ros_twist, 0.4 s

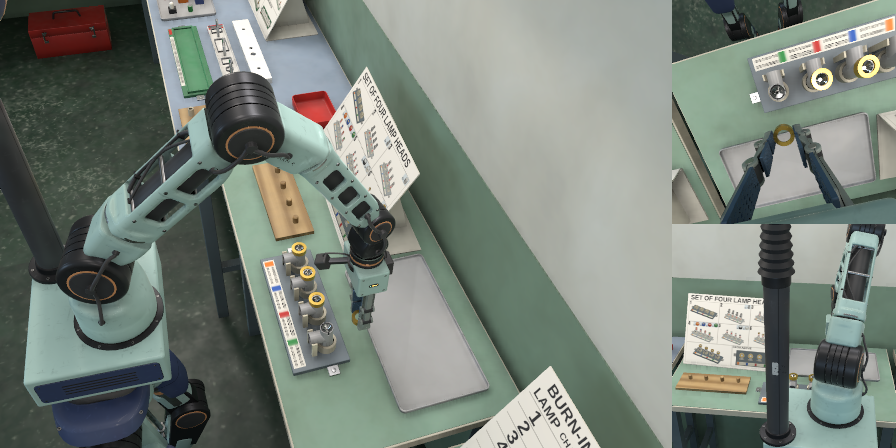R 477 4 116, 0 0 -100, -4 100 0, 33. Base. Camera 203 -697 1182, 20 65 -73, 97 -25 4

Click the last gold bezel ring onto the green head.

twist: {linear: {x: -0.151, y: 0.010, z: 0.016}, angular: {x: 0.00, y: 0.00, z: 0.00}}
gripper: {position: 0.023}
cmd_vel: {linear: {x: 0.000, y: 0.000}, angular: {z: 0.000}}
